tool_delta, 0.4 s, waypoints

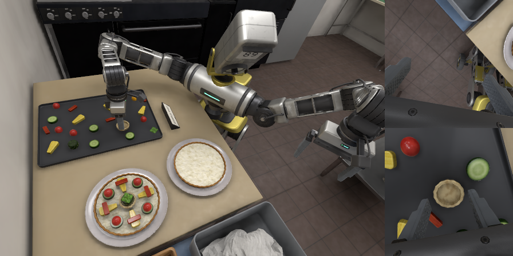R -190 629 569, 0 100 1, 17 0 -99, 57. L 410 441 306, 0 100 0, -84 0 54, 110. Base. Camera 675, 10 74 66, 99 -14 0

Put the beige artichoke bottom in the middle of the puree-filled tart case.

R500500507500500501500 L500500500 B499500500
